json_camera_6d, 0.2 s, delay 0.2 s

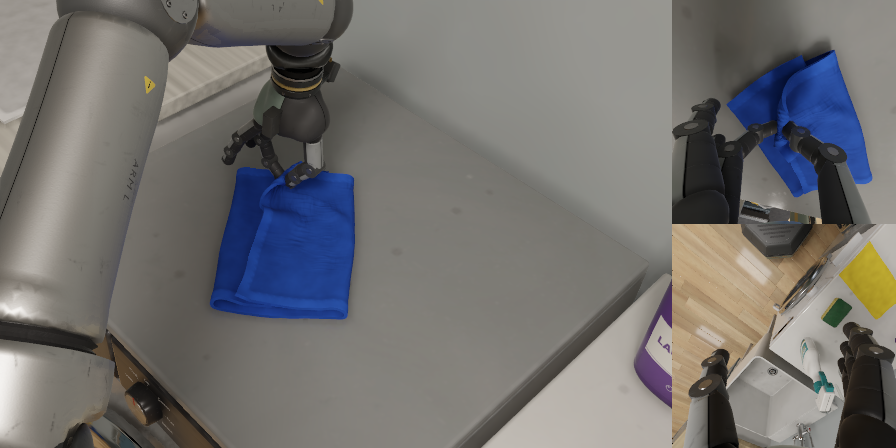R 271 328 360, -5 71 70, 1 -70 71, 126, tips 0 -75 145, 23 74 147, 0 74 147, -23 74 147. L -62 -64 1122, -11 67 73, 82 48 -32, 1, tips 0 6 145, 23 -78 145, 0 -13 147, -23 -79 145. Camera 1656, 5 -71 -70
{"right": {"position": [0.271, 0.328, 0.360], "rotation": [-0.999, -0.045, -0.024, 0.015, -0.702, 0.712], "gripper": 0.126, "thumb": [0.000, -0.075, 0.145], "index": [0.023, 0.074, 0.147], "middle": [0.000, 0.074, 0.147], "ring": [-0.023, 0.074, 0.147]}, "left": {"position": [-0.062, -0.064, 1.122], "rotation": [0.565, -0.564, 0.602, 0.818, 0.476, -0.322], "gripper": 0.001, "thumb": [0.000, 0.006, 0.145], "index": [0.023, -0.078, 0.145], "middle": [0.000, -0.013, 0.147], "ring": [-0.023, -0.079, 0.145]}}

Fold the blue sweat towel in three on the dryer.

{"right": {"position": [0.272, 0.328, 0.360], "rotation": [-0.999, -0.046, -0.025, 0.014, -0.701, 0.713], "gripper": 0.126, "thumb": [0.000, -0.075, 0.145], "index": [0.023, 0.074, 0.147], "middle": [0.000, 0.074, 0.147], "ring": [-0.023, 0.074, 0.147]}, "left": {"position": [-0.094, -0.064, 1.152], "rotation": [0.620, -0.536, 0.573, 0.778, 0.515, -0.359], "gripper": 0.000, "thumb": [0.000, -0.015, 0.133], "index": [0.023, -0.079, 0.145], "middle": [0.000, 0.020, 0.129], "ring": [-0.023, -0.078, 0.145]}}
